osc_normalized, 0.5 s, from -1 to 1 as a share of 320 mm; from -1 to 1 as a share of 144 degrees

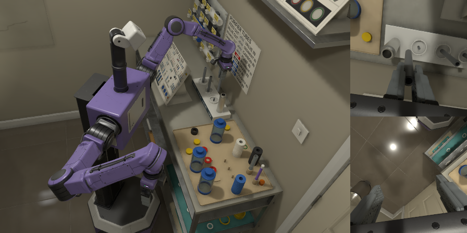R 379 -409 400, 0 0 -100, 0 100 0, 94. L 443 527 277, 0 -1 -100, -59 81 -1, 17. Base. Camera 583 -925 1366, -19 67 -72, 94 34 7

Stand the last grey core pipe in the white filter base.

[0.000, 0.000, 0.000, 0.000, 0.000, 0.000, -1.00, -0.040, 0.088, -0.222, 0.001, 0.000, 0.000, 0.99, 0.000, 0.000, 0.000]
